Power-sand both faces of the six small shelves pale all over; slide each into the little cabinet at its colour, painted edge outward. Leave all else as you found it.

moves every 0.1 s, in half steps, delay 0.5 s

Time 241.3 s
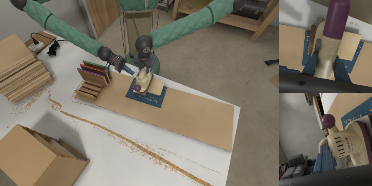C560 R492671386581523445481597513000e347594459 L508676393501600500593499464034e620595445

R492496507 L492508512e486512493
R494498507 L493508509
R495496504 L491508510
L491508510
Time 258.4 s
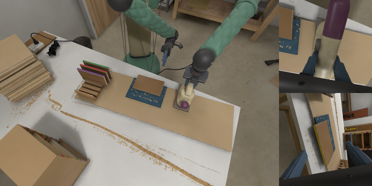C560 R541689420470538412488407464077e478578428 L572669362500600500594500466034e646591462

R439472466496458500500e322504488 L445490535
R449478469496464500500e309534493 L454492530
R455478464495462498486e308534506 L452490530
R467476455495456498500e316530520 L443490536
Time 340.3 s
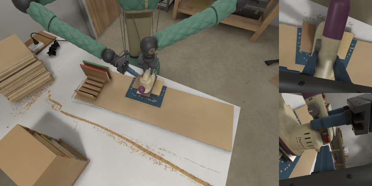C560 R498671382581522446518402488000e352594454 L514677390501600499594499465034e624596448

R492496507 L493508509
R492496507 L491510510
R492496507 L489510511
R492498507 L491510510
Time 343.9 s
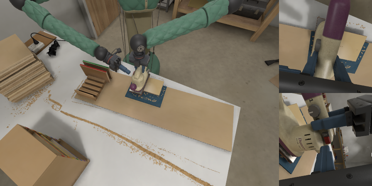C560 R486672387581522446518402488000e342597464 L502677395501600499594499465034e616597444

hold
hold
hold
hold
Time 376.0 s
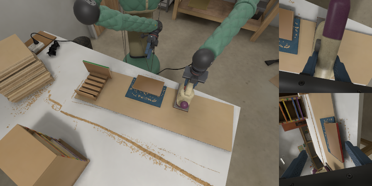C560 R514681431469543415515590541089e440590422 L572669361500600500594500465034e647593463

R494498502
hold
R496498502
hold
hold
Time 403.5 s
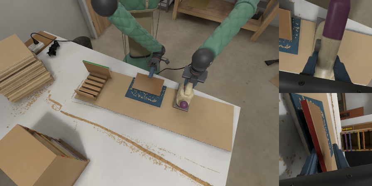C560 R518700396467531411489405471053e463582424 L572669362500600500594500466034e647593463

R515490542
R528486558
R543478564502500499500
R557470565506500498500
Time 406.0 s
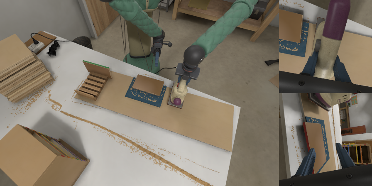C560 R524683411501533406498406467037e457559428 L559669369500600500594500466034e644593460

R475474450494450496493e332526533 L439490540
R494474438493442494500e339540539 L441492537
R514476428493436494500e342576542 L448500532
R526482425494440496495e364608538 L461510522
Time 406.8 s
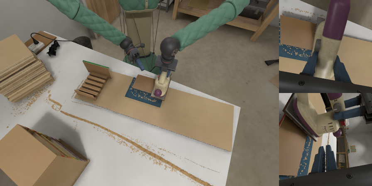C560 R508674394556527422514404477004e394563434 L536670382500600500594500466034e638593456

R539496491 L504508505
R523498493 L503508503
R511498495500500500500
R505496491
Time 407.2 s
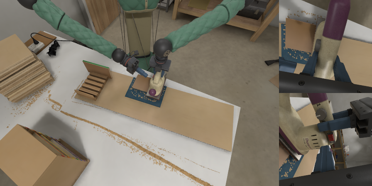C560 R514672379581523446518403487000e373585440 L530676385500600500594500466034e635595454

R500496478
R498496475
R503496486
R494498496
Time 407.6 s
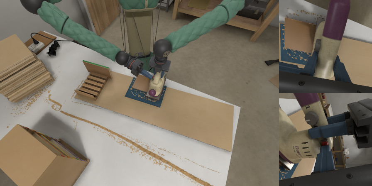C560 R520671377581522446518403487000e376587438 L530677385500600499594500466034e634595453

R473496509
R468496513
R480494510
R495496504
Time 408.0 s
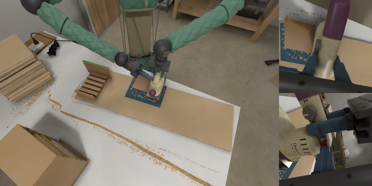C560 R519671374582522447518403488000e375588438 L530677384500600499594499467035e634595453

hold
hold
hold
hold
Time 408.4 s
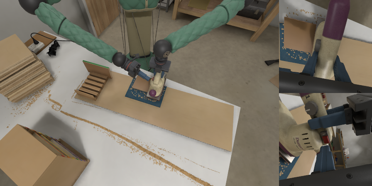C560 R515671375581522446518403487000e371588441 L530677385501600499594499466035e634595453

hold
hold
hold
hold
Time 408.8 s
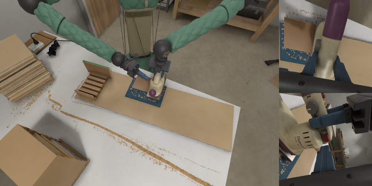C560 R514671375581522446518403487000e371588441 L530677385501600499594499466035e634595453

hold
hold
hold
hold
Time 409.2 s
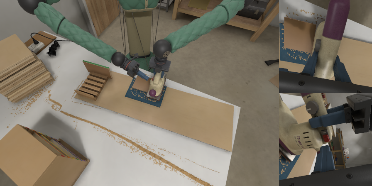C560 R514671375581522446518403487000e371588441 L530677385501600499594499466035e634595453

hold
hold
hold
hold
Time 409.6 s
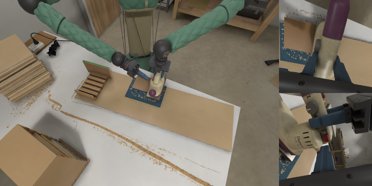C560 R514671375581522446518403487000e371588441 L530677385501600499594499466035e634595453

hold
hold
hold
hold
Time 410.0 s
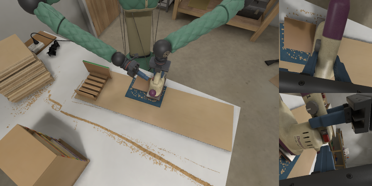C560 R514671375581522446518403487000e371588441 L530677385501600499594499466035e634595453

hold
hold
hold
hold
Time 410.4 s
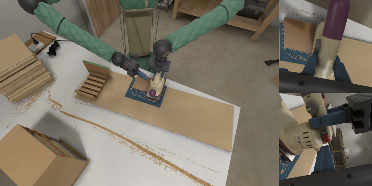C560 R514671375581522446518403487000e371588441 L530677385501600499594499466035e634595453

hold
hold
hold
R503496503
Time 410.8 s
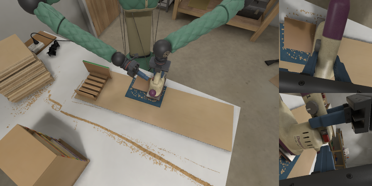C560 R514671375581522446518403487000e371588441 L530677385501600499594499466035e634595453

R505498502
hold
hold
R502496504
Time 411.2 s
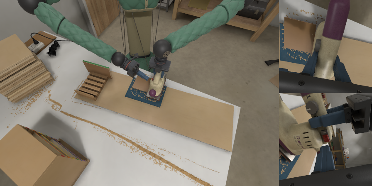C560 R514671375581522446518403487000e371588441 L530677385501600499594499466035e634595453

hold
hold
R501496502
hold
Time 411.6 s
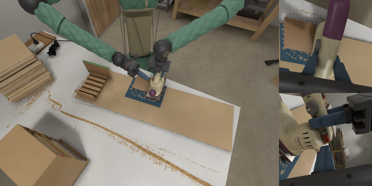C560 R515671375581522446518403487000e371588441 L530677385501600499594499466035e634595453

L500510506
R498496505 L499510507
R494498507 L497510508
R491498506 L493510509
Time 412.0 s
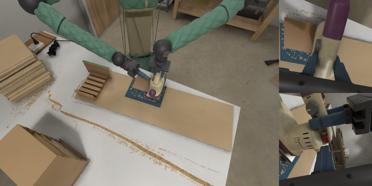C560 R515671375581522446518403487000e371588441 L530677385501600499594499466035e634595453

R491496506 L491510510
R492496507 L489510511
R492496507 L491510510
R492498507 L489510511
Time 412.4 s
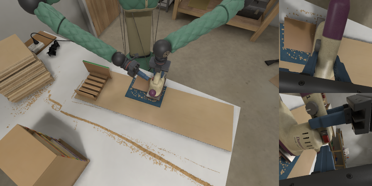C560 R514671375581522446518403487000e370588441 L530677385501600499594499466035e634595453

R492496507 L489510511
R491496506 L489510511
R491496506 L491510510
R491498506 L491510510
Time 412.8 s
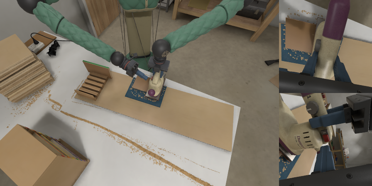C560 R512671376581522446518403487000e368588442 L528677385500600499594499465035e633595452

R491498506 L487510512
R491496506 L489510511
R492496507 L489510511
R492496507 L491510510
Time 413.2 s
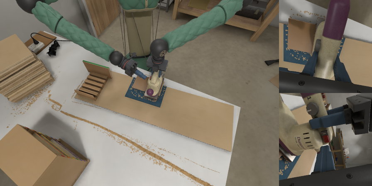C560 R510671377581522446518403487000e367588443 L527677386501600499594499466035e632595452

R492498507 L491510510
R492498507 L489510511
R492496507 L488510513
R491496506 L491510510
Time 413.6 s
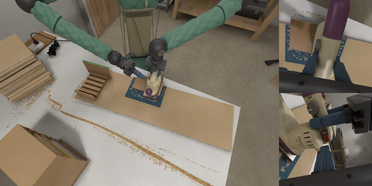C560 R508671378581522446518403487000e365589445 L525677387500600499594499466035e631596451

R491496506 L489510511
R492498507 L491508510
R494496507 L489508511
R491496506 L489510511
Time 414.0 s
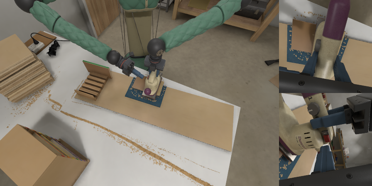C560 R506671379581522446518403487000e362589446 L523677387501600499594499465035e629596450

R491496506 L488510513
R492498507 L489508511
R492498507 L489510511
R492498507 L489510511
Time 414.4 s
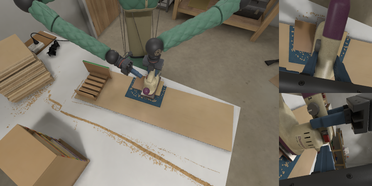C560 R504671380581522446518403487000e360589448 L521677388501600499594499465035e628596450

R494496507 L489508511
R494496507 L490510513
R492496507 L490510513
R492496507 L491508510
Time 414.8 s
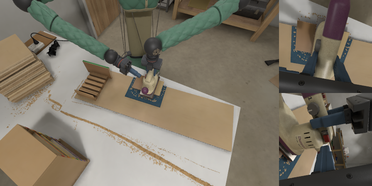C560 R502671380581522446518403487000e358590449 L519677389501600499594499465035e627596449

R492498507 L491510510
R491498506 L491510510
R493496505 L491508510
R494496507 L490510513
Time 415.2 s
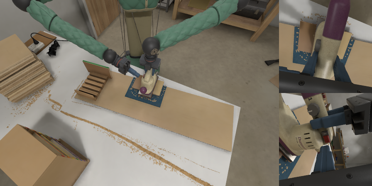C560 R500671381581522446518403487000e357590450 L517677389501600499594499465035e626596449

R492496507 L492510512
R492498507 L491510510
R493496505e491524506 L491510510
R493496505e489532509 L489510511
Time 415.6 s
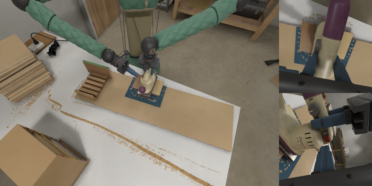C560 R498671382581522446518403487000e354590452 L515677390501600499594499465035e625596448

R492498507e489530509 L491510510e490520496
R492498507 L489510511e484516492
R492496507 L491510510e482512492
R492498507 L491508510e484518493
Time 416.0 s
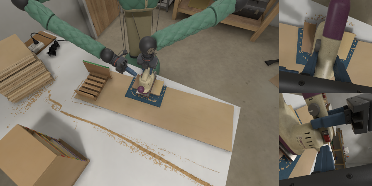C560 R496671383581522446518403487000e353591453 L513677391501600499594499465035e624596447

R494492507 L491510510e484516493
R495500509 L491510510e484518493
R494496507 L490510513e484518493
R493496505 L491510510e486518493
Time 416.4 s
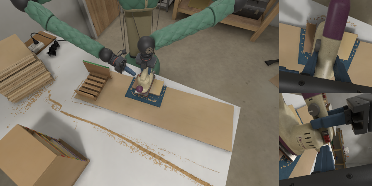C560 R494672384581522446518403487000e349595457 L511677392501600499594499465035e622596446

R492498507 L489510511e484518493
R492498507 L491508510e486518493
R493492505 L491510510e484516493
R493502509 L491510510e486520493
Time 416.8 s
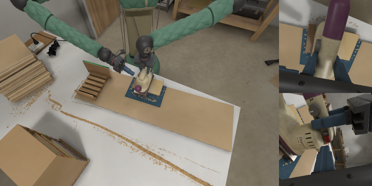C560 R492671385581522446518403487000e347594458 L509677392501600499594499465035e621596446

R493490505 L489510511e484518493
R492500507 L491508510e487520494
R493492505 L489508511e484516493
R492502507 L491510510e484518493
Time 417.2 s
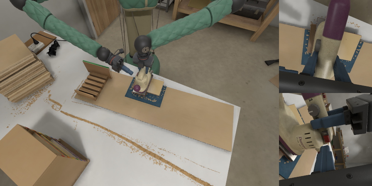C560 R490671386581522446518403487000e345595460 L507677393501600499594499465035e619597445

R493494505 L489510511e484516493
R494496507 L490508508e484516493
L491510510e484518493
R500496504 L491510510e487518494
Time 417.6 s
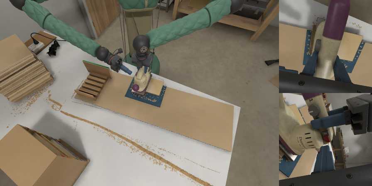C560 R488671387581522446518403487000e343595462 L505677394501600499594499465035e618597445

R502496504 Le490516496
hold
hold
hold
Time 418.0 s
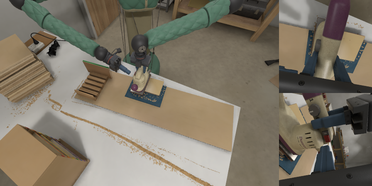C560 R486671387581522446518403487000e342596464 L503677395501600499594499465034e617597444

hold
hold
R503496503
hold
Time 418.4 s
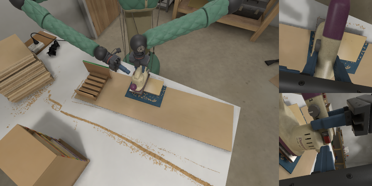C560 R486671387581522446518403487000e342596464 L502677395501600500594499465035e616597444

hold
hold
hold
hold
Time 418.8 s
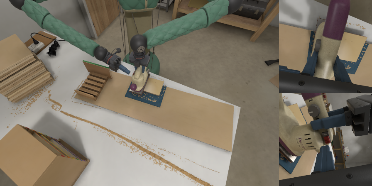C560 R486671387581522446518403487000e342596464 L502677395500600500594500465035e616597444

hold
hold
hold
hold
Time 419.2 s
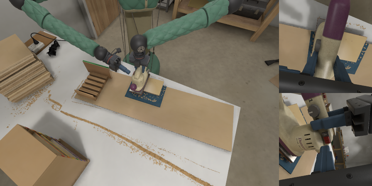C560 R486671387581522446518403487000e342596464 L502677395500600500594500465035e616597444

hold
hold
hold
hold
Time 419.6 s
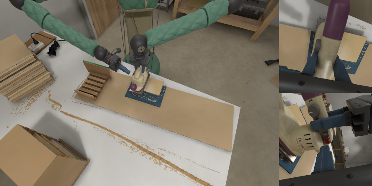C560 R486671387581522446518403487000e342596464 L502677395500600500594500465035e616597444

hold
hold
hold
hold
